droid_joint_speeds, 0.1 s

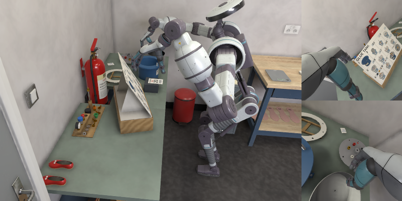R joints 96 63 -59 100 69 -86 40, 737 -393 149, -30 4 -95, 94 -12 -31, 34, tips 21 31 153, 30 85 155, 6 85 155. L joints 21 78 60 110 87 -105 11, 472 621 464, 1 0 -100, -100 0 -1, 119, tips 21 14 152, 30 -130 154, 6 -130 154. Torso joints 401. Base. Camera 214 1680 1006, 19 -81 -56, -97 -24 3

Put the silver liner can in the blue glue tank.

[-0.10, 0.00, -0.02, -0.01, -0.06, 0.11, 0.01, 0.72, 0.000, 0.000, 0.000, 0.000, 0.000, 0.000, 0.000, 0.000, 0.000, 0.00, 0.00, 0.00, 0.00, 0.00, 0.00, 0.00, 0.00, 0.000, 0.000, 0.000, 0.000, 0.000, 0.000, 0.000, 0.000, 0.000, 0.000, 0.000, 0.000, 0.00]
